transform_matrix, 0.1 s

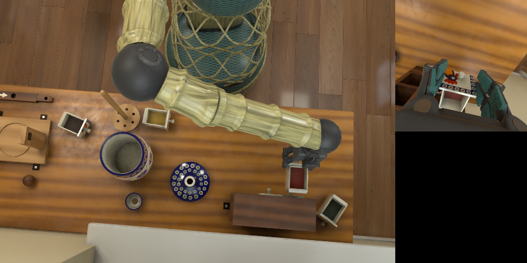R 711 159 160, 17 -2 -99, 15 99 0, 67. Base. Camera 793 -162 1291, -17 2 -99, 7 100 0
matrix: -0.974 0.146 0.170 0.711 0.145 0.989 -0.021 0.159 -0.172 0.005 -0.985 0.160; gripper: 0.067
base: 0.000 0.000 0.000

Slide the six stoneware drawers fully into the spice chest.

matrix: -0.972 0.153 0.177 0.727 0.152 0.988 -0.022 0.156 -0.179 0.005 -0.984 0.160; gripper: 0.057
